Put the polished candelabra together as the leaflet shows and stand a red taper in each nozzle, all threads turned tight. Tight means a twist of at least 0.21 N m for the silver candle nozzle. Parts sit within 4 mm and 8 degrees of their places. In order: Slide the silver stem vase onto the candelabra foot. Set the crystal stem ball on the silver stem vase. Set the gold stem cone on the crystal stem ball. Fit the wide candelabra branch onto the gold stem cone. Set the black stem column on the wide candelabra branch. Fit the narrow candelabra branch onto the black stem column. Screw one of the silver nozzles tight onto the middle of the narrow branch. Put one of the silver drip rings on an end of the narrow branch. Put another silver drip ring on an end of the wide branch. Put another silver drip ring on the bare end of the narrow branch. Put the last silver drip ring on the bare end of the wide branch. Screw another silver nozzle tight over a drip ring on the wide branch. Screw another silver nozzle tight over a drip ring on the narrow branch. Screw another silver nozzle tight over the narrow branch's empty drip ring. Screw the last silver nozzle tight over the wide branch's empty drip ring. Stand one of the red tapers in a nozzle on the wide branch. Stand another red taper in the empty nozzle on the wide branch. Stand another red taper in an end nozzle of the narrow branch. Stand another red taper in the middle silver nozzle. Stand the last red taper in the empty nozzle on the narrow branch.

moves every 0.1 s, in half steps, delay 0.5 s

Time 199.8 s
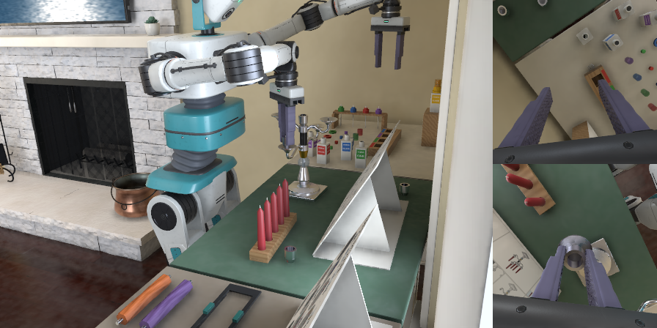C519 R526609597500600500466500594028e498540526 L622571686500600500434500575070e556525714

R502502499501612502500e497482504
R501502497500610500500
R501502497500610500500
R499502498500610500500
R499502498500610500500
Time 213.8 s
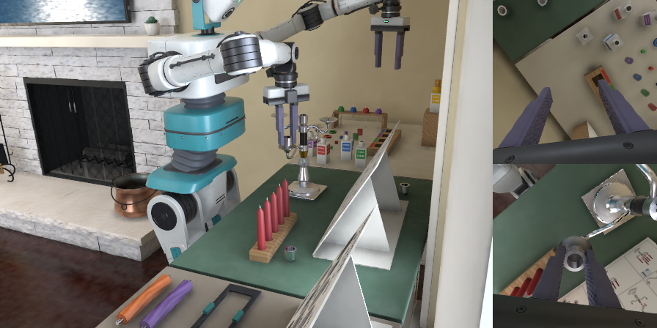C519 R526610597500600500597500524028e497534527 L622571686500600500434500575070e556525714

R499502498501606502500
R499502498501590502500
R499502498501572502500e496482506
R499502498501564502500
R499502498501564502500
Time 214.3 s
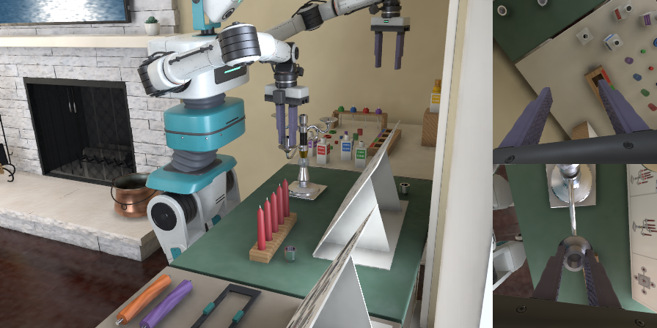C519 R526610597500600500570500428028e496529528 L622571686500600500434500575070e556525714

R499502498500566500500
R500502500500562500500
R502500499500540500500
hold
hold
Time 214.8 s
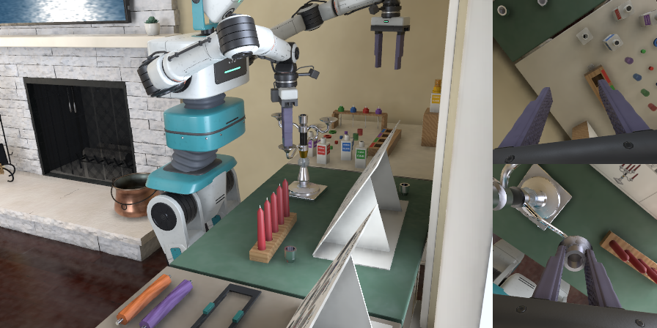C519 R526610596500600500502500400028e495524530 L622571686500600500434500575070e556525714

hold
R500500500500502500514
hold
hold
hold
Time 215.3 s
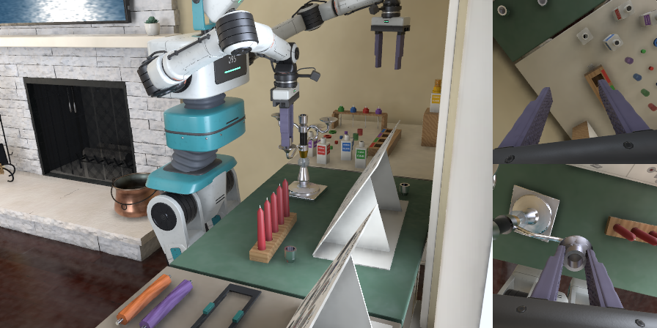C519 R526610596500600501468501405030e495522531 L622571686500600500434500575070e556525714

R500500500
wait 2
R500478500
R501456497500500500508
R505450482
R510456464
R514472436498496501500
